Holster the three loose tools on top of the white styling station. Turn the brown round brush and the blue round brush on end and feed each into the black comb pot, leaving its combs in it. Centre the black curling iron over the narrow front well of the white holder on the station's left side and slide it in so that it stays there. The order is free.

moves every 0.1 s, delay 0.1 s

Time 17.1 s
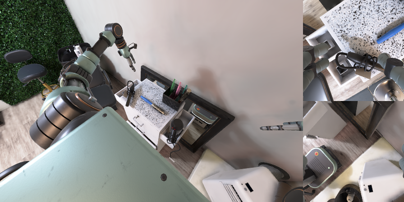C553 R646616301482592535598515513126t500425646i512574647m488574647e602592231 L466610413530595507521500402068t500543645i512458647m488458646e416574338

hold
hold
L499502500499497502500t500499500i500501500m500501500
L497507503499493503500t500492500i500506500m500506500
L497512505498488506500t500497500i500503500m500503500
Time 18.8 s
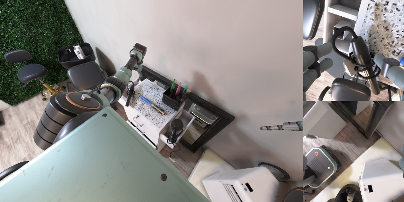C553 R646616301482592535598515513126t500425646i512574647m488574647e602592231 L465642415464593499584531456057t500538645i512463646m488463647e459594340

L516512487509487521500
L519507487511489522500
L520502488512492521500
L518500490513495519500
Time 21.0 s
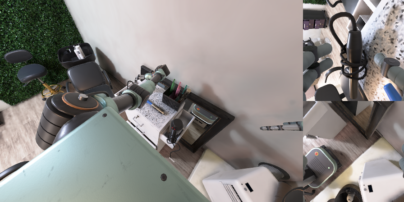C553 R646616301482592535598515513126t500425646i512574647m488574647e602593231 L473650408422562511561579493056t500537645i512464646m488464647e481598333

L488507501501499498500t500495500i500505500m500505500
L485510501500499498500t500496500i500505500m500505500
L481513501500499499500t500494499m500505499
L479514501501499499500t500498500m500502500
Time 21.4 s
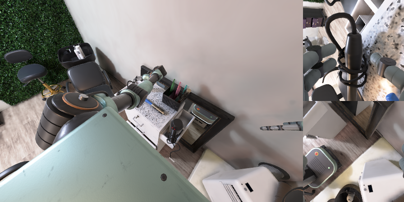C553 R646616301482592535598515513126t500425646i512574647m488574647e602593231 L467654410423563510563577495043t500531645i512470646m488470646e478598334

L482513500501499499500t500495499i500504499m500504499
L485511500500499499500t500501500i500501500m500500501
L488507500t500501501
L491505499i500499501
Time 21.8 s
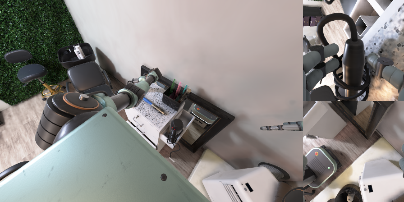C553 R646616301482592535598515513126t500425646i512574647m488574647e602593231 L461660410424564509564577496040t500529645i512472646m488471647e475598335

L493505499
L493503498
L496500499
hold
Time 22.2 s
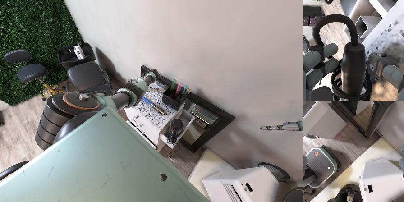C553 R646616301482592535598515513126t500425646i512574647m488574647e602593231 L458662411424564509564577496042t500530646i512471647m488471647e474598335

L499498498
hold
hold
hold
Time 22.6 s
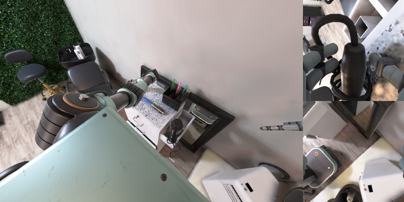C553 R646616301482592535598515513126t500425646i512574647m488574647e602593231 L458662411424564509564577496042t500530646i512471647m488471647e474598335

hold
L500498498
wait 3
Lt500495500i500506500m500506500
hold
Lt500495500i500506500m500506500
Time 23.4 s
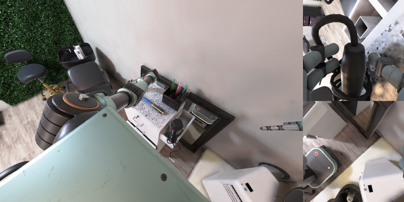C553 R646616301482592535598515513126t500425646i512574647m488574647e602593231 L459662411424564509564577496034t500526646i512475647m488475647e474597335

Lt500495500i500506500m500506500
Lt500495500i500506500m500501500
Lt500500499i500506500m500501499
L499498498t500495498i500504499m500506498
